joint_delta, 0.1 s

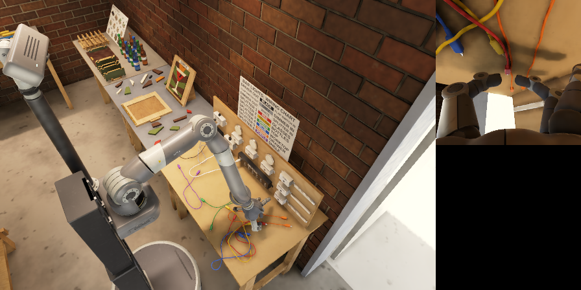R joints -6 72 -31 103 -33 -22 7, 618 -251 877, 36 -28 -89, 75 66 10, 24, tips 0 -25 158, 30 124 157, 0 23 160, -30 125 157. Torso joints 987. Base. Camera 19 -713 2280, 38 56 -74, 83 -56 0

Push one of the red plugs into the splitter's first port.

R503526498484517484495501t500500500i500500500m500500500r500501500 B500500500
